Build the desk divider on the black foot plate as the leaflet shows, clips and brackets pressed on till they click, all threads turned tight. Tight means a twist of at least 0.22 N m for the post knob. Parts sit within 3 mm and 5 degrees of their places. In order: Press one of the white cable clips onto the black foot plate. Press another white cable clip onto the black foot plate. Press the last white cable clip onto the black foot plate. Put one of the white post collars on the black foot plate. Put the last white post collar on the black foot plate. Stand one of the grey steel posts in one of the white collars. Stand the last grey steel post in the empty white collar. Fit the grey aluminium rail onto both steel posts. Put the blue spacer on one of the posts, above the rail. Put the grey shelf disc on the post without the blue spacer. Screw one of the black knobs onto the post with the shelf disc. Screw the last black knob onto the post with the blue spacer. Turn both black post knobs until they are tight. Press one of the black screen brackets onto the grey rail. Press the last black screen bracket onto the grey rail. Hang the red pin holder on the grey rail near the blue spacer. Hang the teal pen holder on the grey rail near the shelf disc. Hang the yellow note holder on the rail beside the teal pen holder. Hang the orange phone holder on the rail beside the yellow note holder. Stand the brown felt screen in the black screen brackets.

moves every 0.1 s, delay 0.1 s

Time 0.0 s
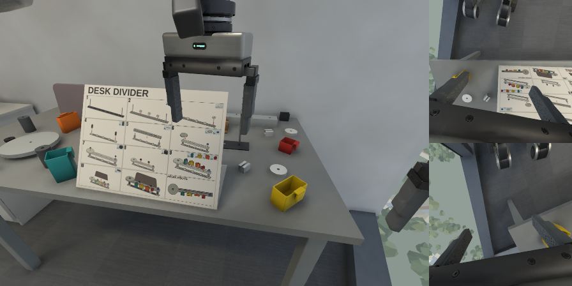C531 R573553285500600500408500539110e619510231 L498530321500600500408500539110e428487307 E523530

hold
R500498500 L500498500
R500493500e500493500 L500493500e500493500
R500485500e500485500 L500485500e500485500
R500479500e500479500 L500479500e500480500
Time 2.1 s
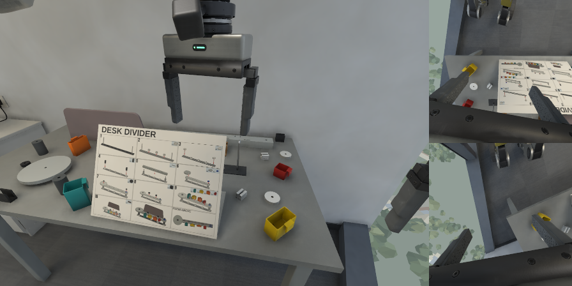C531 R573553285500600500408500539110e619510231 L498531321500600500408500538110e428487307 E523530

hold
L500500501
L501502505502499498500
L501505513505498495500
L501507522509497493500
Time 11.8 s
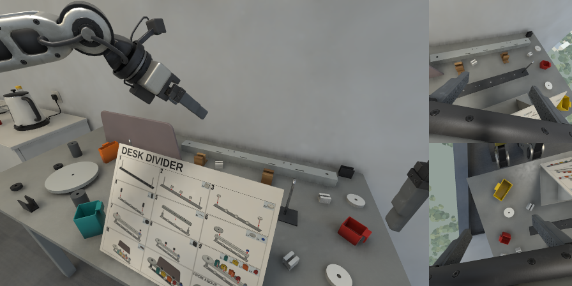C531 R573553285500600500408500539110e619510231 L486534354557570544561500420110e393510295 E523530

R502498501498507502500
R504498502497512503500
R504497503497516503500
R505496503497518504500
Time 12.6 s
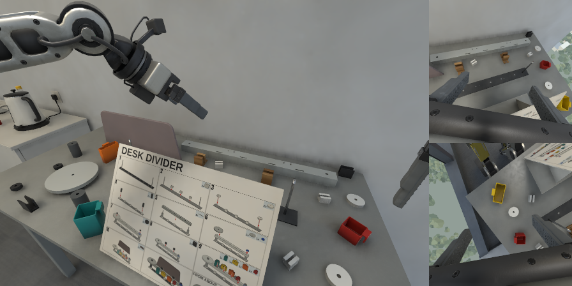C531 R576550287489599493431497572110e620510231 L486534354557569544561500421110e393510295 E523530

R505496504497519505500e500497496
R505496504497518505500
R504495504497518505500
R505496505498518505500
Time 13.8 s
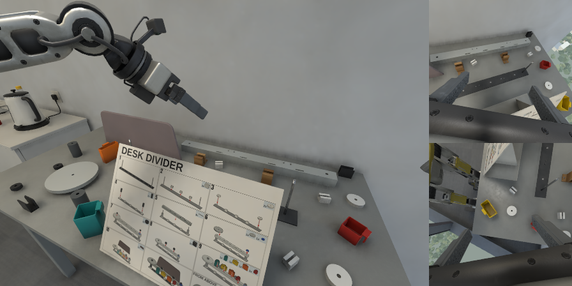C531 R583544293463593506508497600110e622512224 L486534354557569544561500420110e393510295 E523530

R505495506501518506500
R506495506501518505500
R506496507502518505500
R506495507503518505500
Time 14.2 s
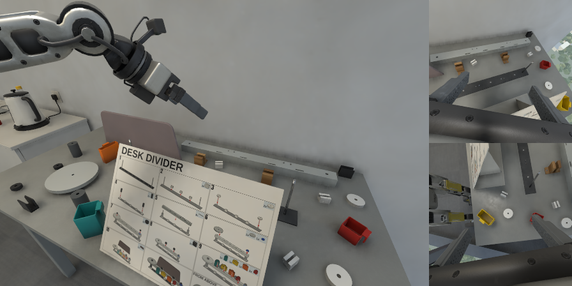C531 R585542296459589518535498594110e623513219 L486534354557569544561500420110e393510295 E523530

R506495506503518505500
R507495506503518505500
R507495507503518504500
R507495507503518504500
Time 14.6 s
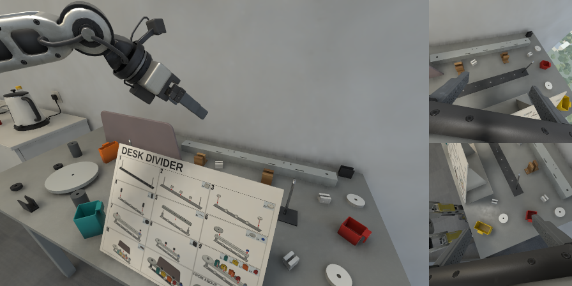C531 R588540299459585533559497581110e624515214 L486534354557570544561500420110e393510295 E523530

R507495507504518504500
R507495507505518504500
R508495507505518504500
R508495507504518503500
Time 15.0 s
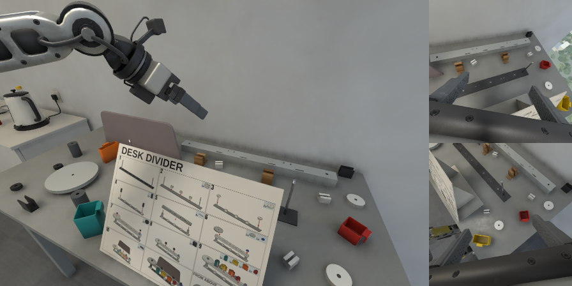C531 R591538302465580549579497561110e625517209 L486534354557569544561500420110e393510295 E523530

R508496506504518503500
R508495506505518503500e499499491
R509495506505518503500
R509495506505518503500
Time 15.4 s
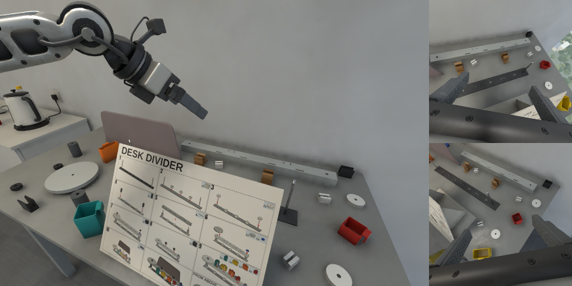C531 R595536305477575562593498538110e625518205 L486534354557570544561500420110e393510295 E523530

R509496506505517503500
R507496504504514502500
R504497502503510502500
hold
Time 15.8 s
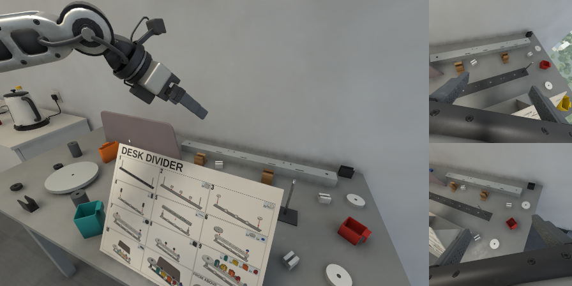C531 R598534307489570571599500515110e624518203 L486534354557569544561500421110e393510295 E523530

R501500501
hold
hold
R497504500499502500500
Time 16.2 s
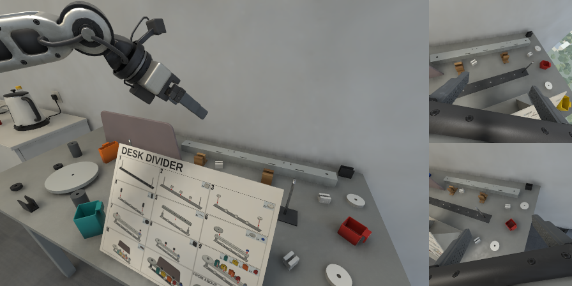C531 R598534307490569571599500513110e624518203 L486534354557570544561500420110e393510295 E523530

R494509501497504500500
R490517502494507501500
R486525503492510501460
R482531504491513501460
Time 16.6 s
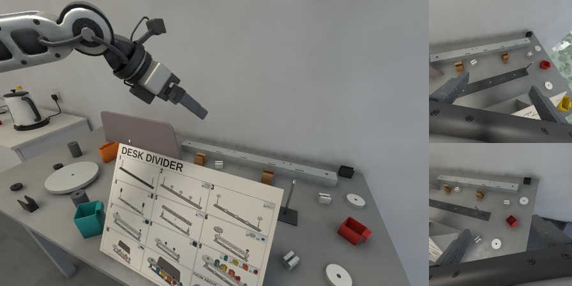C531 R595539308495574568600502505110e624517205 L486534354557570544561500421110e393510295 E523530

R480533504490514501460e496485527
R479533504490515502475e493482531
R479533504490515502500
R479534503489515502500
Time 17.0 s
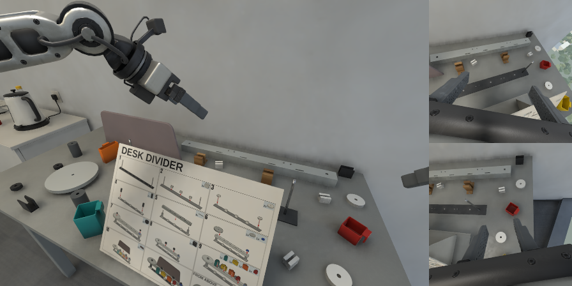C531 R587553310507583556599503483046e623511217 L486534354557570544561500421110e393510295 E523530

R479534503490515503500
R478534503490515504500
R478534503490514504500
R478533504490514505500e483500538
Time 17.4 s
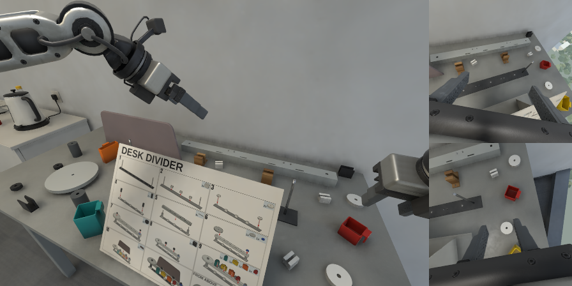C531 R577568311514591540592503462046e618508234 L486534354557570544561500421110e393510295 E523530

R477533504491515505500
R477533503492515505500
R476533503492514506500
R476532504492514507500
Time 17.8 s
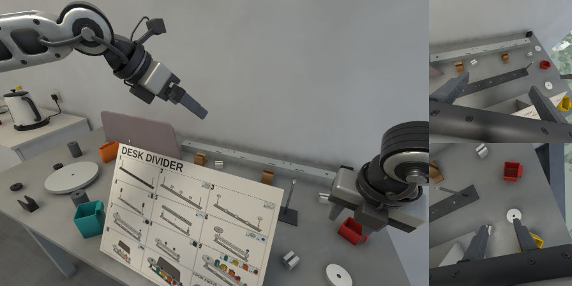C531 R567583312514596524581503442046e610509250 L486534354557570544561500421110e393510295 E523530

R476532504492514507500
R477532503492514507500
R477532503492514507500
R478530503493514507500
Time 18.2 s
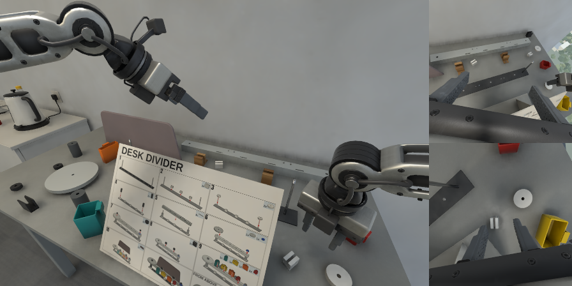C531 R557597314507599509567502425046e604517261 L486534354557570544561500421110e393510295 E523530

R480526503494512506500e486517516
R486518503496508504500
R492511502498505502500
R496505500
